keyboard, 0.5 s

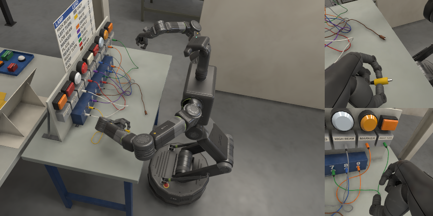R -76 1020 1507, -26 94 -22, -64 0 77, 11, tips 18 29 106, 18 66 107, 7 44 74, -10 40 66, -21 39 60. L -115 1232 934, 44 89 -7, -13 -2 -99, 2, tips 17 -34 106, 24 -57 108, 7 -45 61, -10 -42 56, -22 -42 51. Base. Camera 1299, 6 73 68, 100 -8 0

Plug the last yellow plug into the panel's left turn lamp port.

L> a30 r45 s1 k2 e31 j1 x2 thumb 2 -6 -5 index 2 5 -4 middle 0 0 1
